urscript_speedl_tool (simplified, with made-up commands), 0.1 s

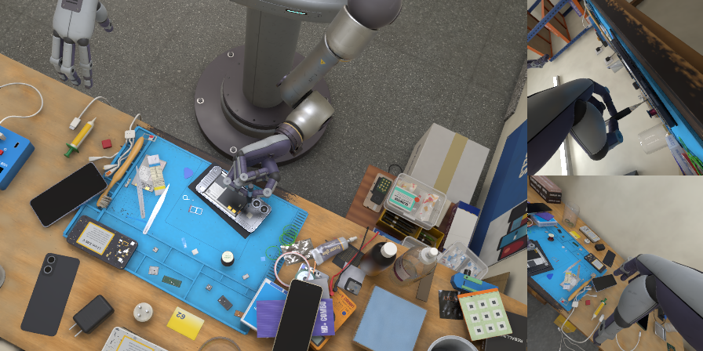R -258 879 591, 0 100 0, -28 0 -96, 106, tips 16 -12 136, 28 115 137, 5 116 138, -18 116 134. L 40 1065 370, -10 3 -99, 99 7 -10, 0, tips 17 -40 113, 24 -61 114, 6 -32 78, -11 -28 71. Camera 1154, 6 93 37, 100 -7 0

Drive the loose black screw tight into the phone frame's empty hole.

right: speedl(in_tool([0.000, 0.000, 0.000, 0.00, 0.00, 0.00]), a=5)
right: rq_move(0)
right: set_thumb([0.000, 0.000, 0.000])
right: set_index([0.000, 0.000, 0.000])
right: set_middle([0.000, 0.000, 0.000])
right: set_ring([0.000, 0.000, 0.000])
left: speedl(in_tool([0.001, -0.009, -0.005, 0.51, 0.03, 0.01]), a=5)
left: rq_move(254)
left: set_thumb([0.000, 0.000, 0.000])
left: set_index([0.000, 0.000, 0.000])
left: set_middle([0.000, 0.000, 0.000])
left: set_ring([0.000, 0.000, 0.000])
